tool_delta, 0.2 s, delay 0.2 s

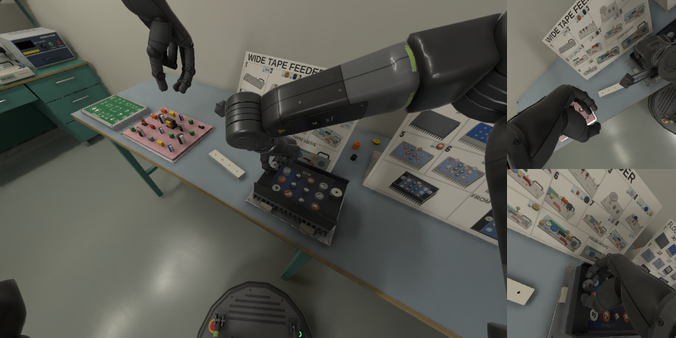R 55 358 313, 0 100 -1, 74 0 67, 31, tips 15 23 124, 24 70 125, 6 70 125, -10 40 66, -22 40 59. L -166 152 349, -25 91 -34, -45 -42 -79, 23, tips 15 -28 124, 23 -66 125, 7 -66 126, -10 -41 66, -21 -40 59. Base. Head 4 42. Camera 454, -1 77 64, 100 1 0

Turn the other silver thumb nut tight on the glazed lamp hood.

R499500500500500402500t500500500i500499500m500501500r500500500l500500500 L500500500500500500501t500500500m500500499l500500500 B500500500
